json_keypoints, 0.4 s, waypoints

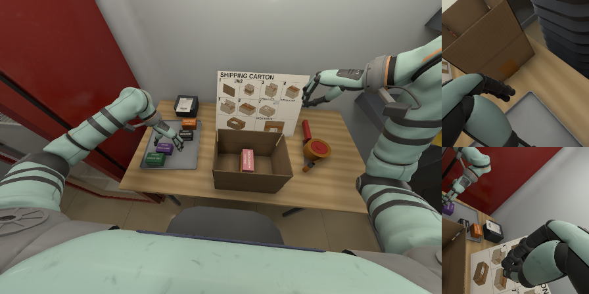R 396 -188 387, 15 21 -97, 55 79 26, 0, tips 10 35 104, 18 41 105, 3 42 105. L 380 250 145, -19 20 -96, 1 98 20, 81, tips 13 11 103, 18 -89 104, 4 -90 105. Base. Camera 72 7 645, 54 5 -84, 9 -100 0
{"right": {"points": [377.8, -213.7, 503.1, 390.0, -196.0, 384.6, 401.1, -180.2, 389.8], "thumb": [10.0, 34.8, 103.6], "index": [17.7, 40.9, 104.6], "middle": [3.3, 41.7, 105.3]}, "left": {"points": [402.6, 225.8, 260.7, 380.5, 299.3, 155.6, 379.3, 200.8, 135.2], "thumb": [12.8, 10.5, 103.0], "index": [17.7, -89.3, 104.2], "middle": [3.8, -89.8, 105.1]}, "base": [0.0, 0.0, 0.000]}

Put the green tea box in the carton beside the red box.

{"right": {"points": [378.0, -213.3, 503.2, 390.2, -195.7, 384.7, 401.3, -179.8, 389.9], "thumb": [9.8, 35.8, 103.1], "index": [18.2, 38.9, 104.8], "middle": [3.5, 40.5, 104.2]}, "left": {"points": [410.4, 320.9, 193.0, 382.0, 395.6, 90.3, 380.6, 297.4, 68.5], "thumb": [12.9, 11.3, 102.7], "index": [17.7, -89.9, 103.9], "middle": [3.7, -89.6, 105.2]}, "base": [-0.1, 0.0, 0.000]}
